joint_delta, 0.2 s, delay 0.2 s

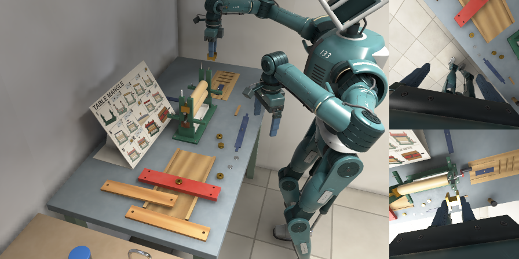R joints 103 40 -88 82 -82 101 58, 522 -225 305, 0 0 -100, -26 -97 0, 29. L joints 122 72 -101 126 -71 100 -106, 337 292 304, 1 0 -100, 34 -94 0, 110. Torso joints 480. Base. Camera 504 1197 952, 5 -79 -61, -100 -7 0

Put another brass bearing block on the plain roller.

R493504498507495490499489
